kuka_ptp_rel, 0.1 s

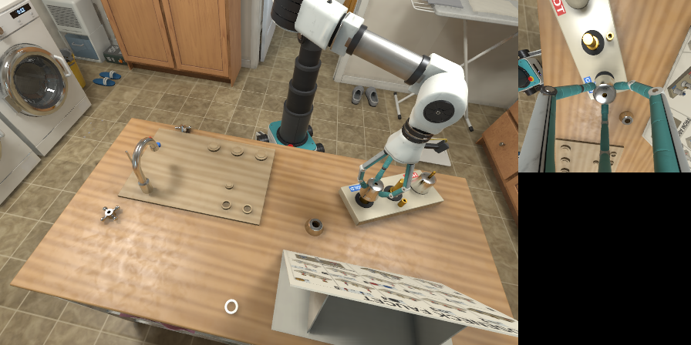R joints 89 21 -99 63 93 -81 93, 722 -147 114, 0 -1 -100, 64 -77 1, 41, tips 0 -27 199, 23 14 199, -23 14 199. Torso joints 428. Base. Camera 981 -606 698, -54 22 -81, 32 95 5

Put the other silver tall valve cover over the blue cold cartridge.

PTP_REL {A1 -0.55, A2 -0.09, A3 -0.08, A4 -0.20, A5 -0.31, A6 0.46, A7 -0.05}
GRIP(25.8)
